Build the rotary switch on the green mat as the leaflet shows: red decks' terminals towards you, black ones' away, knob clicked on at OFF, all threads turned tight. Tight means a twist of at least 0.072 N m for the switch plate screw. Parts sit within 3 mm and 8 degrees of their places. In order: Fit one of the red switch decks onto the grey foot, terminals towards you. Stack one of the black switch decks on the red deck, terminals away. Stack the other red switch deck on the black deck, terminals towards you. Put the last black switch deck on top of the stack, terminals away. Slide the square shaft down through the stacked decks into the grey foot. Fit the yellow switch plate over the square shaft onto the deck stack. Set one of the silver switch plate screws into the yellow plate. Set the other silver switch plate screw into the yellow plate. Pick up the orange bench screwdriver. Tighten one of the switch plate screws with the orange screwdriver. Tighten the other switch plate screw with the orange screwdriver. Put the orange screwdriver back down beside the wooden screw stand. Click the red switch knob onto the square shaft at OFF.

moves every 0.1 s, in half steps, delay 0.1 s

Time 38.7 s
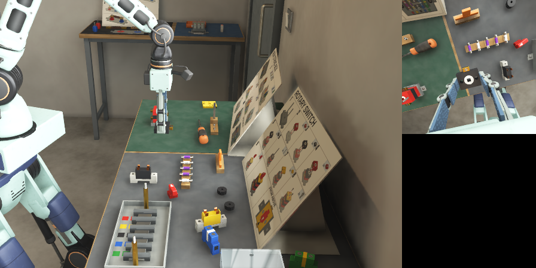C527 R473635544500600500500500400057e403515527

hold
hold
hold
B499503500
B498507500
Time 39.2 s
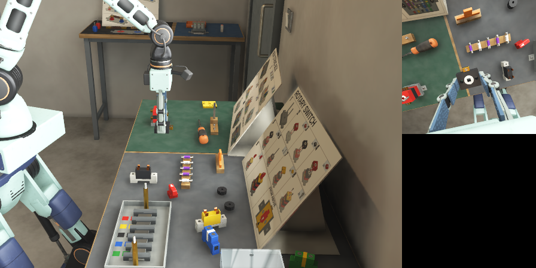C527 R473635544501600500500500400057e403514527

B496512500
B494516500
B493520500
B492524500
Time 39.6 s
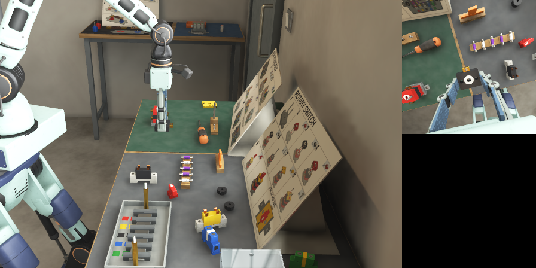C527 R473635550501600501500501400057e403514534

R501500502 B490527500
B489531500
B488533500
B488535500
